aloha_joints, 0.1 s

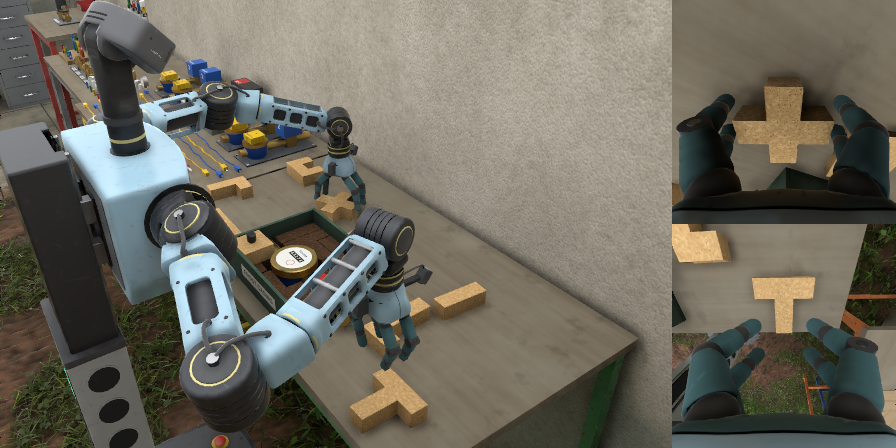R joints 114 114 -101 132 -90 104 -72, 283 -433 959, 0 0 -100, 0 -100 0, 46, tips 19 -31 131, 19 31 131, -19 31 131, -19 -31 131. L joints 90 20 -111 49 -76 74 -37, 613 198 837, 0 0 -100, 45 -89 0, 102, tips 19 59 131, 19 -59 131, -19 -64 130, -19 63 130. Torso joints 659. Base. Camera -166 -1022 1660, 45 72 -53, 84 -55 -3
[1.567, 0.354, -1.939, 0.853, -1.324, 1.291, -0.637, 0.92, 0.019, 0.059, 0.131, 0.019, -0.059, 0.131, -0.019, -0.064, 0.130, -0.019, 0.063, 0.130, 1.985, 1.997, -1.768, 2.299, -1.575, 1.817, -1.251, 0.41, 0.019, -0.031, 0.131, 0.019, 0.031, 0.131, -0.019, 0.031, 0.131, -0.019, -0.031, 0.131, 0.659, 0.000, 0.000, 0.000]

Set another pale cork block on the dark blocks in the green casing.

[1.567, 0.354, -1.939, 0.854, -1.323, 1.291, -0.637, 0.70, 0.019, 0.046, 0.134, 0.019, -0.039, 0.135, -0.019, -0.040, 0.135, -0.019, 0.040, 0.135, 1.985, 1.997, -1.769, 2.299, -1.575, 1.817, -1.251, 0.41, 0.019, -0.031, 0.131, 0.019, 0.031, 0.131, -0.019, 0.031, 0.131, -0.019, -0.031, 0.131, 0.659, 0.000, 0.000, 0.000]
